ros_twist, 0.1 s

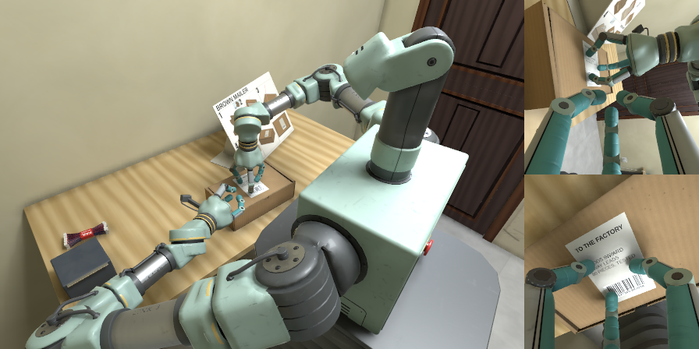R 481 -184 91, 1 -2 -100, -95 -32 0, 50, tips 0 -32 146, 29 16 147, -29 17 146. L 419 -44 164, 29 -93 -22, 28 -14 95, 15, tips 0 15 147, 14 -8 147, -13 -8 147. Base. Camera -64 429 773, 49 -61 -62, -78 -63 1

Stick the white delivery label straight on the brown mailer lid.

right_twist: {linear: {x: 0.000, y: 0.000, z: 0.000}, angular: {x: 0.22, y: 0.02, z: 0.04}}
right_gripper: {position: 0.051}
right_thumb: {thumb_x: 0.000, thumb_y: 0.000, thumb_z: 0.000}
right_index: {index_x: 0.000, index_y: 0.000, index_z: 0.000}
right_middle: {middle_x: 0.000, middle_y: 0.000, middle_z: 0.000}
left_twist: {linear: {x: 0.000, y: 0.000, z: 0.000}, angular: {x: 0.00, y: 0.00, z: 0.00}}
left_gripper: {position: 0.016}
left_thumb: {thumb_x: 0.000, thumb_y: 0.000, thumb_z: 0.000}
left_index: {index_x: 0.000, index_y: 0.000, index_z: 0.000}
left_middle: {middle_x: 0.000, middle_y: 0.000, middle_z: 0.000}
cmd_vel: {linear: {x: 0.000, y: 0.000}, angular: {z: 0.00}}
